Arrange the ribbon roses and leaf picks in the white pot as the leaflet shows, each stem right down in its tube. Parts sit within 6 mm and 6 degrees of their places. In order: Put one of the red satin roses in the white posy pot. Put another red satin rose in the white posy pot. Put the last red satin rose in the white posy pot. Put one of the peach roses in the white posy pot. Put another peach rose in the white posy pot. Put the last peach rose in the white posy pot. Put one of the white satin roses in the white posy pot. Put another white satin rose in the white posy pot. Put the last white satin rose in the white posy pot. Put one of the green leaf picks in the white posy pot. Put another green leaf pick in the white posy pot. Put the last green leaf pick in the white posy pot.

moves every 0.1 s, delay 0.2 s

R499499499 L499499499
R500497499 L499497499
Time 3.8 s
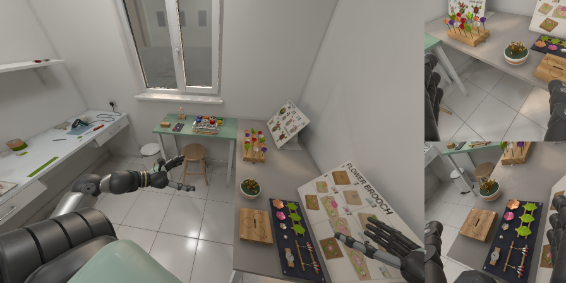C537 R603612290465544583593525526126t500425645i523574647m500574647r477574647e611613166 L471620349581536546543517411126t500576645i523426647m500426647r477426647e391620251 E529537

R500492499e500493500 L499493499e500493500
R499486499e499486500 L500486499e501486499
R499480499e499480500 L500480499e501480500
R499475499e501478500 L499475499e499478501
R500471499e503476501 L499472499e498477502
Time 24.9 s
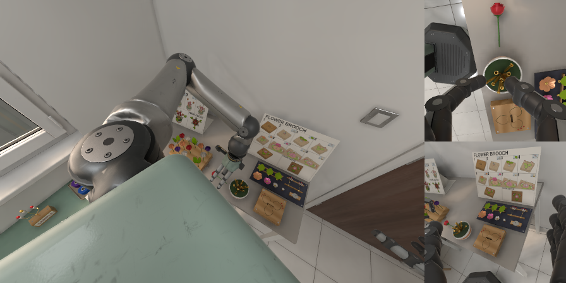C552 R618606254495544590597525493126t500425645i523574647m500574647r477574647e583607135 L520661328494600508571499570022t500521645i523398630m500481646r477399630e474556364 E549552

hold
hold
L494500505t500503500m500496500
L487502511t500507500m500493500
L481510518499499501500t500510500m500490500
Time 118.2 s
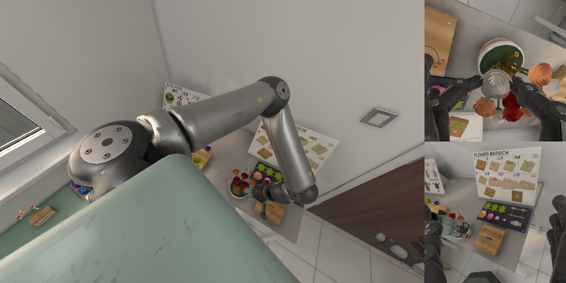C552 R617606254495544590597525493126t500425645i523574647m500574647r477574647e583607135 L547677304480594528406474520030t500526645i523422645m500478646r477422645e535556327 E549552

L497506503
L497505504e497509503
L498503503e497507503
Lt500489497m500514496e498504502
hold
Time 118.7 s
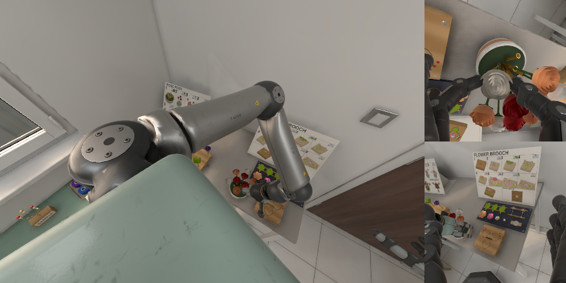C552 R617606254495544590597525493126t500425645i523574647m500574647r477574647e583607135 L546681306480594528406474520029t500525644i523422645m500478646r477422645e534559329 E549552

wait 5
Lt500491498m500513497
Lt500496499m500505499
Lt500501500m500501500
Lm500500499
L499500500t500501500m500500499
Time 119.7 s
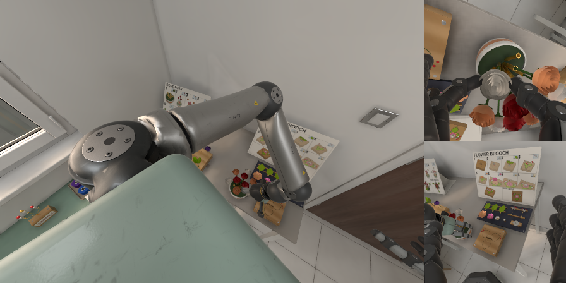C552 R617606254495544590597525493126t500425645i523574647m500574647r477574647e583607135 L546681306480594528406474520030t500525644i523422645m500477646r477422645e533560330 E549552

Lt500501500m500499500
Lt500503500m500498500
Lt500506500i500494497m500493500r500494497
Li500486492m500494500r500486492
Lt500503500i500481489r500485491
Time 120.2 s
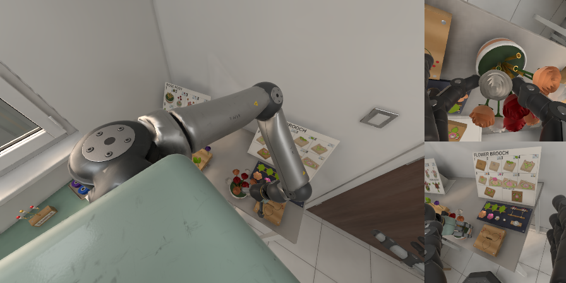C552 R617606254495544590597525493126t500425645i523574647m500574647r477574647e583607135 L546681306480594528406474520035t500528644i523422645m500475646r477422645e533560329 E549552

L498498500i500485490r500487491
L500493497i500489491r500488491
L501486494i500493494r500491493
L494479495500503501500
L483474501500506502500i500497498r500496497
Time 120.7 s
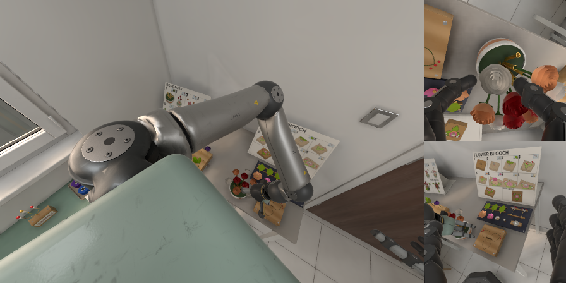C552 R617606254495544590597525493126t500425645i523574647m500574647r477574647e583607135 L547679305480594527406474521044t500532644i523402632m500470646r477403633e534560329 E549552

L468475512499512503500t500496500m500504500
L454480524497519505500t500493500m500507500e477477526
L447486530496524507500t500499500m500503500e474479526
L446489532497527509500t500496500i500501501m500505499r500502501e472482526
L446492533497529510500t500499500i500500499m500501500r500501500e464493530
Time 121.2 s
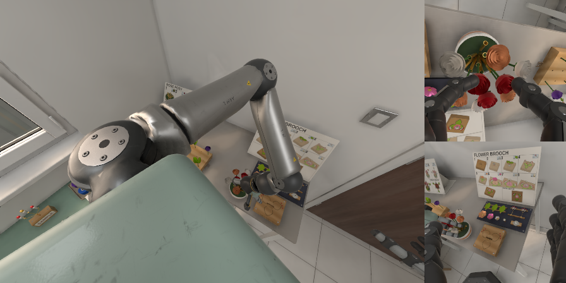C552 R617606254495544590597525493126t500425645i523574647m500574647r477574647e583607135 L532667311481594529414470542036t500528644i523397629m500474646r477397629e528549337 E549552

L447495533496530510500t500496501m500504501r500499499e456498533
L448498533496529510500t500496501i500499499m500503501r500498499e449503533
L447500534497530510500t500498500i500498498m500501500e441508532
L448505534497528509500t500495499i500498498m500507498r500502502e429514530
L449508536497527509500t500499500i500497497m500501500r500501501e421511525
